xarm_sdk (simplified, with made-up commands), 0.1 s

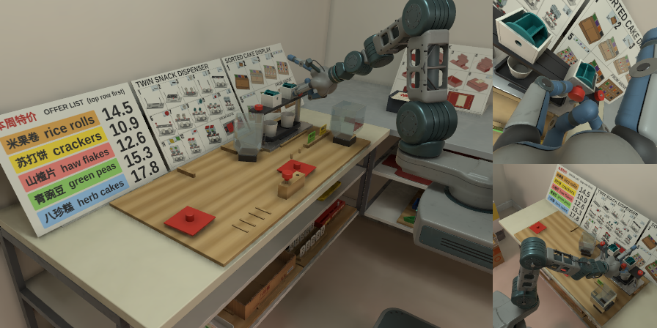R 707 -187 176, 83 -11 -54, -13 -99 0, 24, tips 0 -19 157, 126 0 136, 0 25 159, 23 0 99. Base. Camera 11 1082 607, 53 -72 -45, -80 -60 2
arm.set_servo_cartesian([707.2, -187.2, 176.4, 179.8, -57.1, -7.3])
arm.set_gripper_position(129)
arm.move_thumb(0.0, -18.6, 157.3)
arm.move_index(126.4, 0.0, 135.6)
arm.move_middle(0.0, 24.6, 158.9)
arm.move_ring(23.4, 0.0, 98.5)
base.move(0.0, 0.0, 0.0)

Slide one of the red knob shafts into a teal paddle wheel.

arm.set_servo_cartesian([707.1, -188.0, 176.7, 179.8, -57.2, -7.4])
arm.set_gripper_position(51)
arm.move_thumb(0.0, -19.9, 155.2)
arm.move_index(125.8, 0.0, 136.1)
arm.move_middle(0.0, 21.7, 155.9)
arm.move_ring(23.3, 0.0, 99.2)
base.move(-0.1, 0.0, 0.0)
